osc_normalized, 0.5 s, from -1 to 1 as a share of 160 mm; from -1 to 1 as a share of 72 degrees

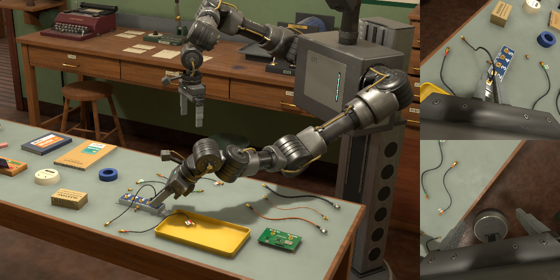R 576 -123 152, 0 0 -100, 0 -100 0, 110. L 817 163 39, 57 -39 -72, -57 -82 0, 15. Camera 1331 1505 849, -42 -82 -40, -89 45 2

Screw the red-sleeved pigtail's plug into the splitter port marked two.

[0.000, 0.001, 0.000, 0.000, 0.000, 0.000, -1.00, -0.118, 0.102, 0.148, 0.016, 0.021, -0.023, 0.64]
